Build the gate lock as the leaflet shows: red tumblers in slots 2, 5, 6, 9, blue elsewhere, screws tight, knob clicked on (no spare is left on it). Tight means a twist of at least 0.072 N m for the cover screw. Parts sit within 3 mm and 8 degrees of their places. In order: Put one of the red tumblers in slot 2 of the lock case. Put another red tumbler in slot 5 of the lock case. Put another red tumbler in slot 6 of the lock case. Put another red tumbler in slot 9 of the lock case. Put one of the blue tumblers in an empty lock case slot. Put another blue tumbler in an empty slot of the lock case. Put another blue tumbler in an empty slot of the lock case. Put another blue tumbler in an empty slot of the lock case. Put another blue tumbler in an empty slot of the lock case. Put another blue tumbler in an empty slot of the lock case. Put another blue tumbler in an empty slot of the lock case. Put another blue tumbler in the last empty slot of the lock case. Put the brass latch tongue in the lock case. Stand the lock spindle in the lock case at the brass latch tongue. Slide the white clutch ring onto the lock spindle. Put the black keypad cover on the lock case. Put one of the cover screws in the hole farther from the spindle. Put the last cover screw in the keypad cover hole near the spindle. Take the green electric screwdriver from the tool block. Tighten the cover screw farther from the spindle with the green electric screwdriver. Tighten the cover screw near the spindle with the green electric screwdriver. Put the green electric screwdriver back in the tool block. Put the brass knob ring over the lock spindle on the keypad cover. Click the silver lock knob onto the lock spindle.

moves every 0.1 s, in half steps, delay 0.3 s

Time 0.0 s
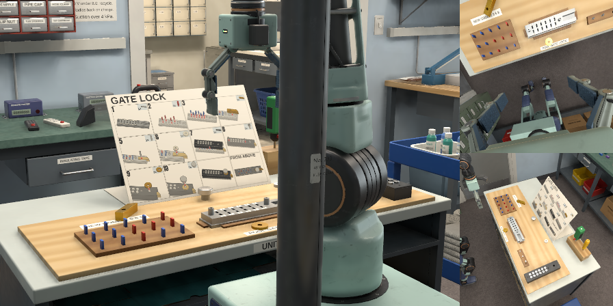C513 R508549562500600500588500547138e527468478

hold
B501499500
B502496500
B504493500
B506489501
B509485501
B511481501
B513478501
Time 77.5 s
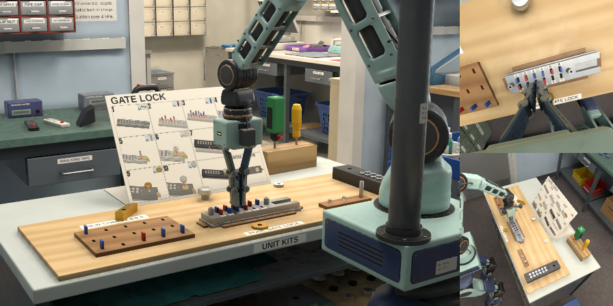C513 R504607612500600500586500550004e548477565

R500512500
R500508500
hold
hold
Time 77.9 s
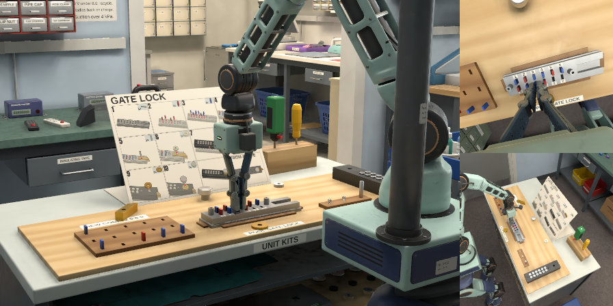C513 R504610612500600500586500550004e546478566

R500500498500500500510
R500500500500500500503
hold
hold
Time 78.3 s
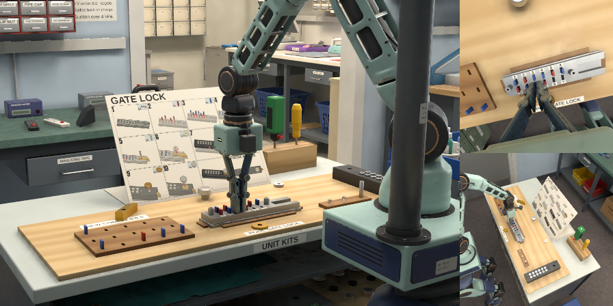C513 R504610612500600500586500550004e546478566

hold
hold
R500484500
R497466497500500500516
R481462485
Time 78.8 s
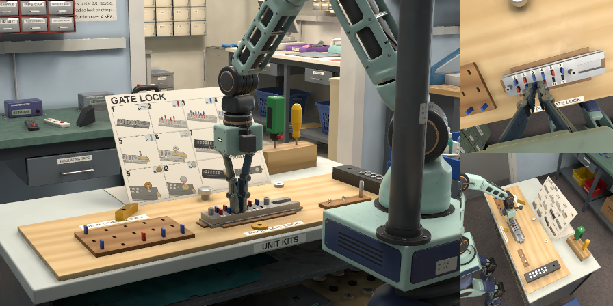C513 R504610612500600500586500550008e546478566

R464472470
R441486454
R426496442
R419502436
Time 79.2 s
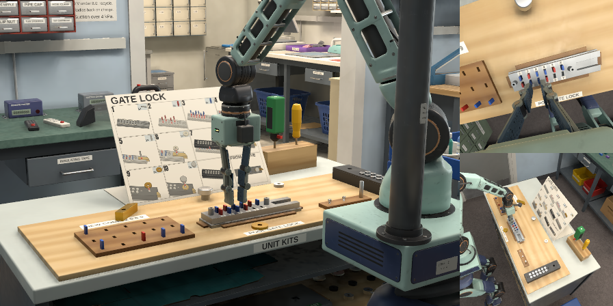C513 R501604609500600500586500550024e549476564

R419502436
R419500436e462518472
R420502434e460522471
R426506440e463524476
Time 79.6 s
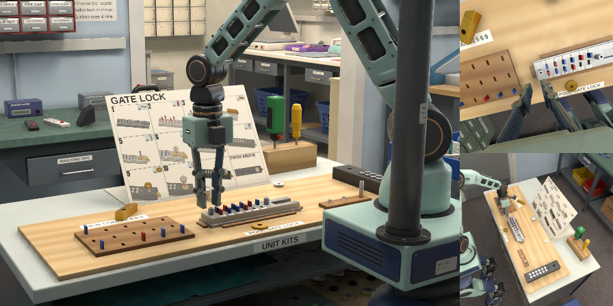C513 R485603597500600500586499550024e543478560

R435512449e464524481
R457526467e468522490
R478540482e474520498
R493538494e481516501
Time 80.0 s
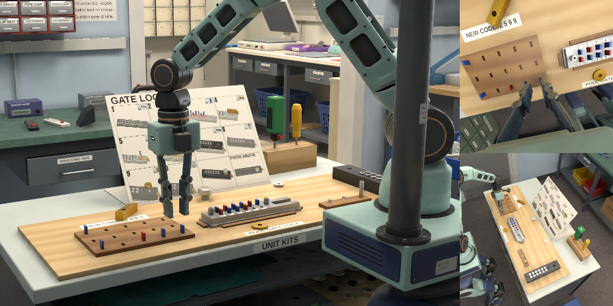C513 R469604584501600501586499550024e535483554

R498526500e489510501
R500512500e496504501
R502504500
hold
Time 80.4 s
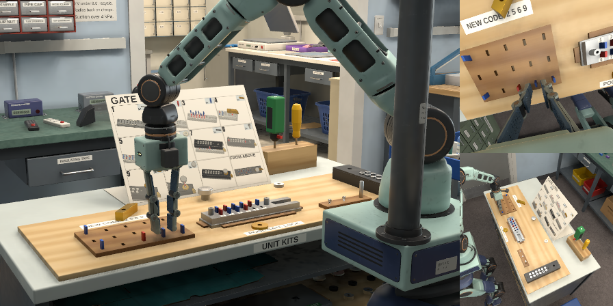C513 R464611580500600500586499550024e528488552

hold
R500500500500500500476
hold
hold
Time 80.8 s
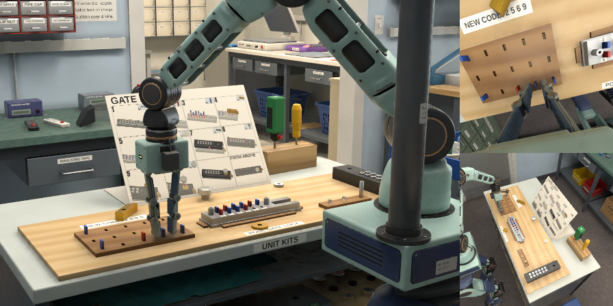C513 R464612580500600500586500550024e528488552

hold
hold
hold
hold
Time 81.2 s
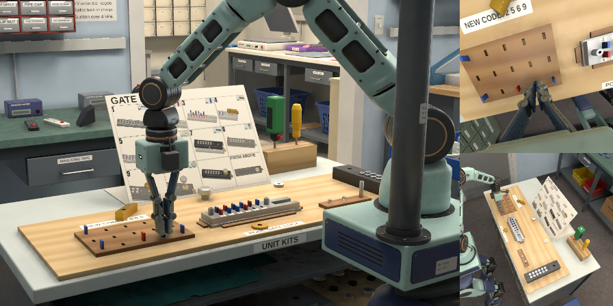C513 R464612580500600500586500550004e528488552

hold
R500484500
R501464502
R510446509
R524440518
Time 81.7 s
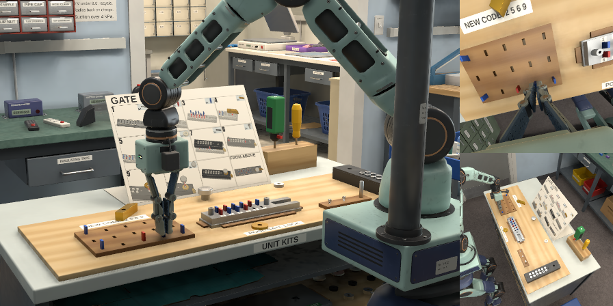C513 R464612580500600500586500550004e528488552

R552458538
R577482556
R586494567
R588498567
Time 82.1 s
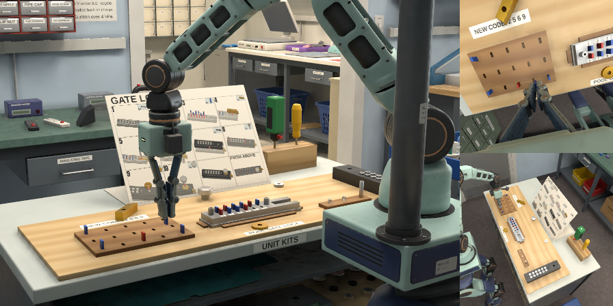C513 R467602582499600500586500550004e534483553

R591500566
R590500568
R588498567
R587500565
